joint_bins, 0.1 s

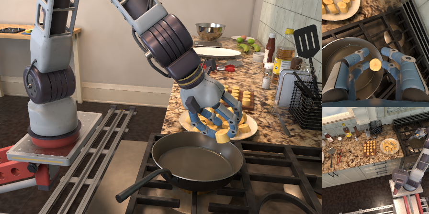R joints 37 18 106 46 48 -42, 823 -237 1086, 53 27 -80, 80 -48 37, 26, tips 18 -21 147, 18 21 146, -18 21 147, -18 -21 147. Torso joints 397. Base. Camera 743 -868 1398, -10 91 -40, 99 12 3

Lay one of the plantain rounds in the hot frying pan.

129 130 127 129 128 125 53 128 128 128 128 128 128 128 128 128 128 128 128 128 128 128 128
